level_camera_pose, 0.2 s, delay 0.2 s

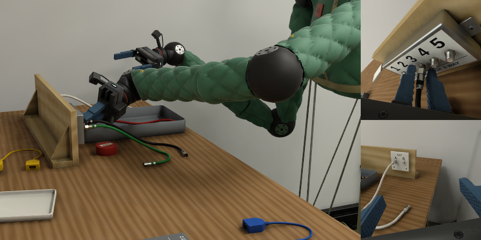R -188 317 1987, -80 7 -60, -59 -26 76, 110. L -238 371 1395, -53 29 -79, -19 87 45, 17. Camera 452, 0 25 97, 100 0 0
R453579747420507440441474576110 L441593599447529421481587545017

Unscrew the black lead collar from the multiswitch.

R453579747420507440441473576110 L441593599446533423479583551000
